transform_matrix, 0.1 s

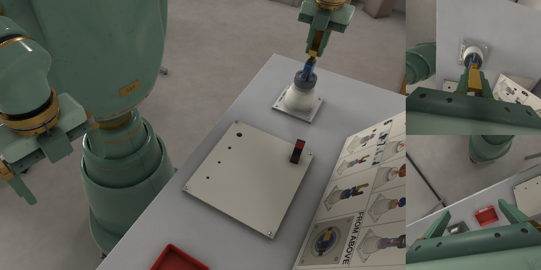R 348 -250 226, 0 0 -100, 0 100 0, 110. L 414 399 182, 0 0 -100, 98 22 0, 20. Base. Camera 703 -303 635, -47 48 -74, 71 70 0
right matrix: -1.000 0.000 0.000 0.348 0.000 1.000 0.000 -0.250 0.000 0.000 -1.000 0.226; gripper: 0.110
left matrix: -0.222 0.975 0.000 0.414 0.975 0.222 0.005 0.399 0.005 0.001 -1.000 0.182; gripper: 0.020
base: 0.000 0.000 0.000

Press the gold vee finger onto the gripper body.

right matrix: -1.000 0.000 0.001 0.348 0.000 1.000 0.000 -0.250 -0.001 0.000 -1.000 0.226
left matrix: -0.223 0.975 0.000 0.413 0.975 0.223 0.005 0.405 0.005 0.002 -1.000 0.180; gripper: 0.000
